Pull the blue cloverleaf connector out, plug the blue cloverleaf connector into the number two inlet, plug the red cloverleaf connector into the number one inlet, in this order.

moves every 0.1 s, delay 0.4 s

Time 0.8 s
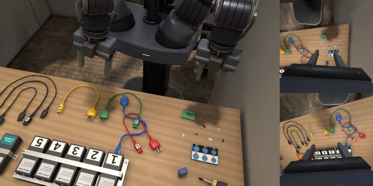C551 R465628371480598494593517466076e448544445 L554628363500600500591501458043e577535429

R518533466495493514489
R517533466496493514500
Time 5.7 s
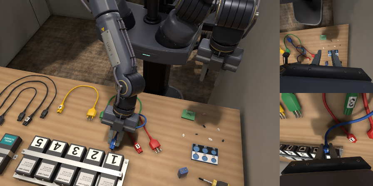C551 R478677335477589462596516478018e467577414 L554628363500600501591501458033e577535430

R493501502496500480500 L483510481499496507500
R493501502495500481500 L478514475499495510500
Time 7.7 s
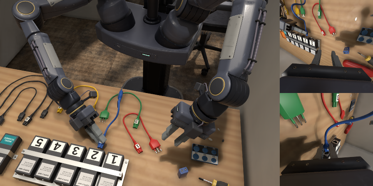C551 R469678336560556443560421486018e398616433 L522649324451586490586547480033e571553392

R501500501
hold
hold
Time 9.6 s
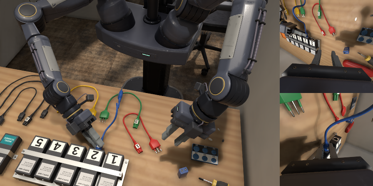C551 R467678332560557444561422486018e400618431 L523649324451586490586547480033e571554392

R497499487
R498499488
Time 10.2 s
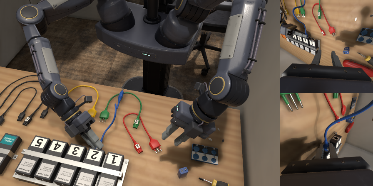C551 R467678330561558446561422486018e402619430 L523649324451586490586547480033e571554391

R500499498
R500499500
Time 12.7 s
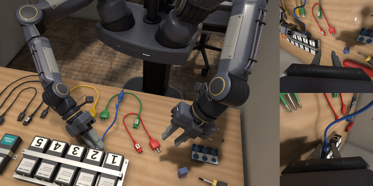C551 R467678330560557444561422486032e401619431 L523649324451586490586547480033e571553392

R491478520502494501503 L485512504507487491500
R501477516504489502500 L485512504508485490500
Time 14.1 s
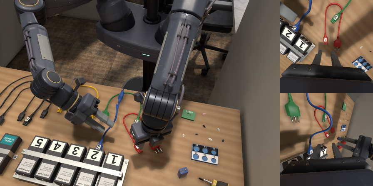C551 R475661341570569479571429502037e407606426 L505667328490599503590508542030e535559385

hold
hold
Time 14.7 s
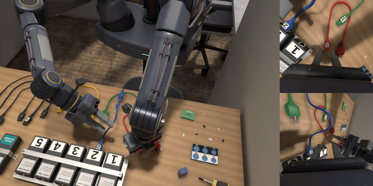C551 R475661341570569479571429502037e407606425 L502678329495600507587500550030e526568381

L500514502500499500500
L500513502
L500510502
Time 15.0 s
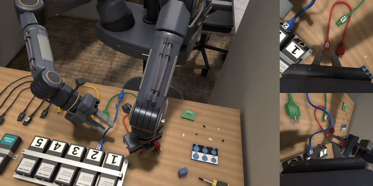C551 R475661341570569479571429502037e407606425 L502678329495600507587501550030e526569381

L500505502
L500501501500500500500
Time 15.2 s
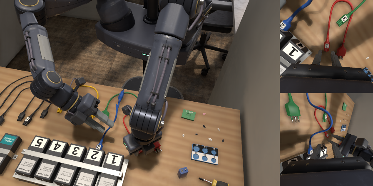C551 R475661341570569479571429502037e407606425 L502681330495600507587500550030e526570380

hold
L500499500500500500469
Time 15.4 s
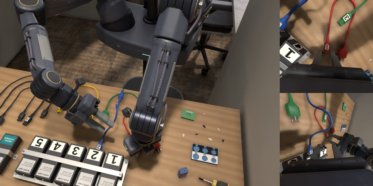C551 R475661341570569479571429502037e407606425 L502684330495600507586500550030e525572379

hold
hold
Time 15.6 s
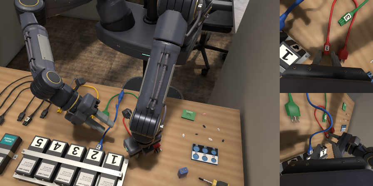C551 R475661341570569479571429502037e407606425 L502685330495600507586500551030e525573379

hold
hold
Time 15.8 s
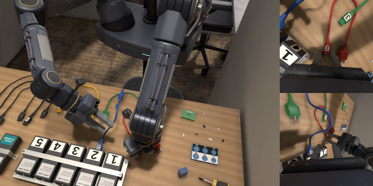C551 R475661341570569479571429502037e407606425 L502685330495600508586500550030e525573379

hold
L500497501
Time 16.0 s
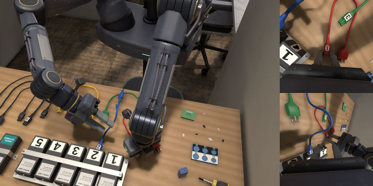C551 R475661341570569479571429502037e407606425 L501685330495600508586500550019e525573379

L500490501
L499482501499502502500
L496480501498505507500
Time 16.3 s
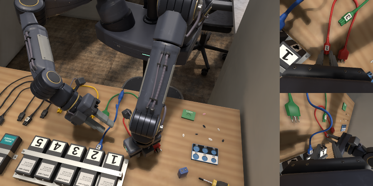C551 R475661341570569479571429502037e407606425 L501685330495600508586500550017e525573379

R501499501 L492483502497508512500
R505503500 L490489501496510515500
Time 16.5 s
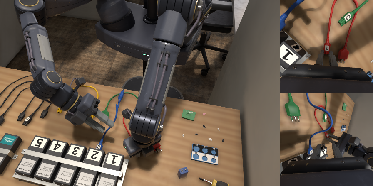C551 R475661341570569479571429502037e407606425 L501685330495600508586500550017e525573379

R510508498 L489494501495511516500
R514514496 L490496501495511516500
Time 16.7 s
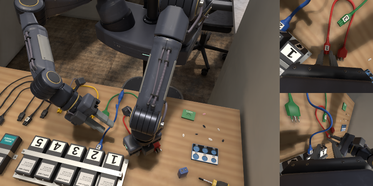C551 R475661341570569479570429502037e407606425 L501681330494600507587502549017e526571380

R516516495500501500500 L490496501495511516500
R515514497 L489496501495511516500
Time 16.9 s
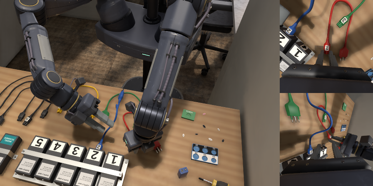C551 R475661341570569479570429502037e407606425 L499678330484599505589512543017e530567380

R511509498e508509493 L489496501495511516500
R505504499e504506497 L489495502496510516500
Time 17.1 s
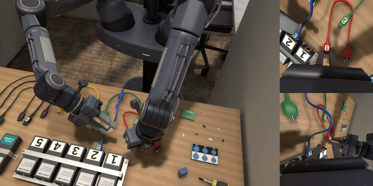C551 R478663340570569479570429502037e408607424 L497677330474596503591524535017e536566379

Re502504498 L489496502496510516500
L489496502495511516500
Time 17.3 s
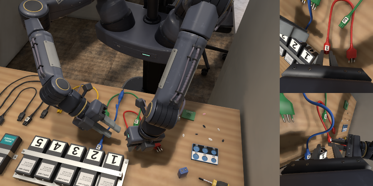C551 R481667339570569479570429501037e410609422 L495677330463593502590535527017e543567378

L490496501495511516500
L491496501496510514500
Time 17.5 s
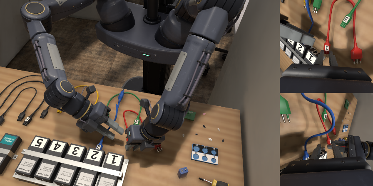C551 R483669338570569479570429501037e412611421 L492676330453588502587545519017e549569376

L492497501497508512500
L495498501498504507500
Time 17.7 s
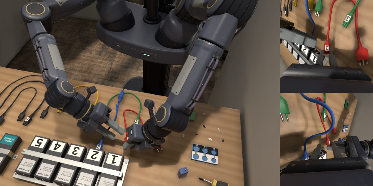C551 R483669338569569479570429501037e412611421 L490675330444583503582556511017e556571375

hold
hold
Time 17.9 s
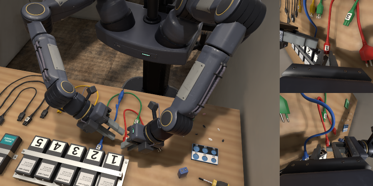C551 R483669338569569479571429501037e412611421 L488674330435576505576565502017e562576373

hold
R504503500500500500497
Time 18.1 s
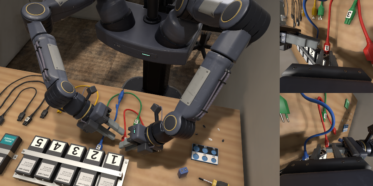C551 R483669338569569479571429501037e412611421 L487674330430571507571570497017e565580371

R508507499500499500494
R512510498501499500500
R512510497501499500491
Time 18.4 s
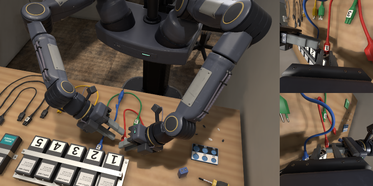C551 R483669338569569479570429501037e412611421 L487674330430571507571571497017e567581371

R510509497 L500499502499501500500
R509507499
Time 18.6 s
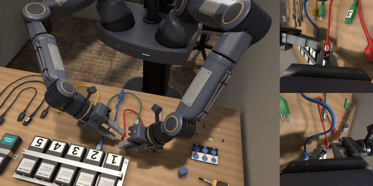C551 R483669338569569479570429501037e412612421 L487674330430571507571571497017e567581371

R504503500 L500499501500500500500
hold
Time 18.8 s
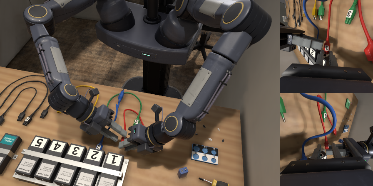C551 R486672337570569480570429501031e414613419 L487674330430571507571571497017e566581371

L499499501
R500499501500500499472
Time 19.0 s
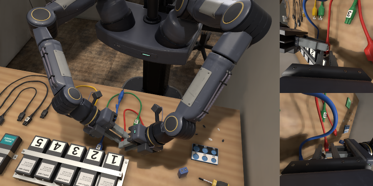C551 R488674336570569481570429501028e417615418 L487674330430571507571571497017e567581371

hold
hold
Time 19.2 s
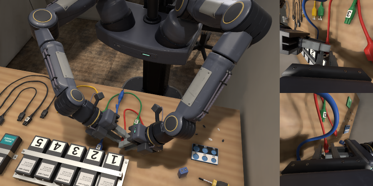C551 R489675336570569480570429501028e417615417 L487674330430571507571571496017e567581371

hold
hold
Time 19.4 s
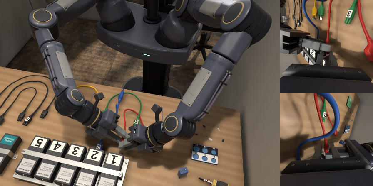C551 R489675336570569480570429501028e417615417 L487674330430571507571571497017e566581371

hold
L500499501500500500514
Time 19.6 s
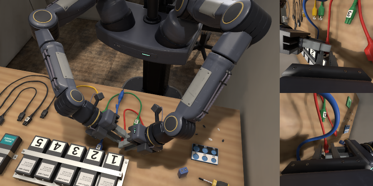C551 R490675336570568480570429501028e417616417 L486674330430571507571571497017e566581371

hold
hold
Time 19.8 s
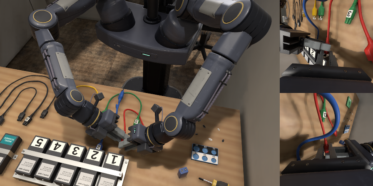C551 R489675336570568480570428501015e417616417 L486674330430571507571571497017e566581371

hold
hold
hold
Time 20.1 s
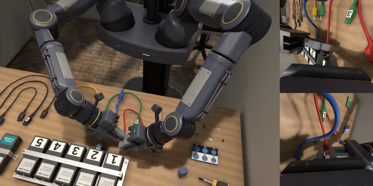C551 R489675336570568480570429501015e417616417 L486674330430571507571571497017e566581371

L501498502
L505494501
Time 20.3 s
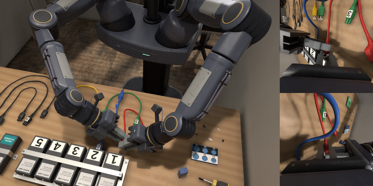C551 R489675336570568480570429501015e417616417 L486674330430571507571571497023e566581371

R500499501500500501500 L511488500
R498499500500502506500 L520480499499500500500
R497500498501503511500 L527474498498500499500
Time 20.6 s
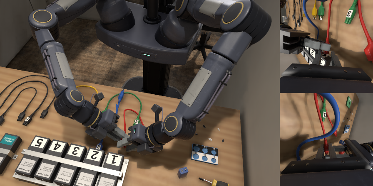C551 R489675336570568480570428501015e417616417 L486674330430571507571571497031e566581371

R496500498502504515500 L534471496496501496500
R495500497503505516500 L538472495494501492500
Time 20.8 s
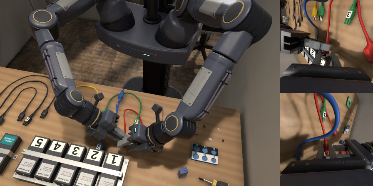C551 R489675336570568480570428501015e417616417 L487673330430571507571571497031e567580371

R495499497503505517500 L541473493491501489500
R495500497503505518500 L541475493489502488500
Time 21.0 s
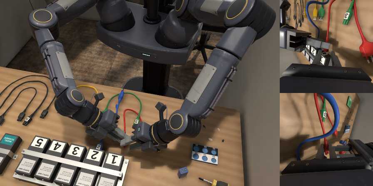C551 R489675336568570480572431500015e418614417 L491670330430571507571571496031e569577373

R495502497502504518500e526482493 L539478493489502488500
R494502498502504517500e527486492 L534481494491502489500
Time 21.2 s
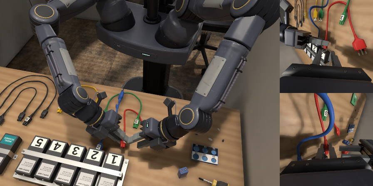C551 R489675335560577479579438498015e421609416 L498664329431572505572569494031e572572377

R494504499503505517500e528490493 L525486496493501492500
R495504500502505517500 L516490498495501495500
